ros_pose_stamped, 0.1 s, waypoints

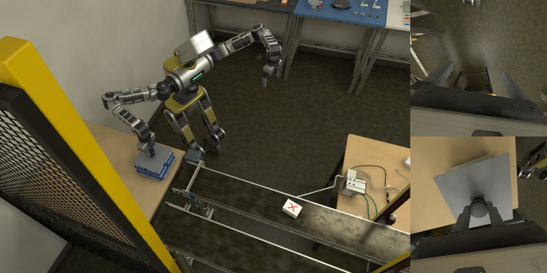R 220 -495 114, 0 0 -100, -33 95 0, 38. L 449 279 257, 0 0 -100, 0 100 0, 110. Base. Camera 1164 -839 1456, -47 37 -80, 70 71 -8
right_pose: {position: {x: 0.2201, y: -0.4952, z: 0.1144}, orientation: {x: 0.165, y: -0.986, z: 0.000, w: 0.001}}
right_gripper: {position: 0.0378}
left_pose: {position: {x: 0.4491, y: 0.2789, z: 0.2569}, orientation: {x: 0.000, y: 1.000, z: 0.000, w: 0.002}}
left_gripper: {position: 0.1100}
base: {forward: 0.0000, left: 0.0000, turn_left: 0.000}

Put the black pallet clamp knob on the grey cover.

right_pose: {position: {x: 0.2208, y: -0.4950, z: 0.1134}, orientation: {x: 0.169, y: -0.986, z: 0.000, w: 0.000}}
right_gripper: {position: 0.0279}
left_pose: {position: {x: 0.4490, y: 0.2793, z: 0.2563}, orientation: {x: 0.000, y: 1.000, z: 0.000, w: 0.001}}
base: {forward: 0.0001, left: 0.0000, turn_left: 0.000}
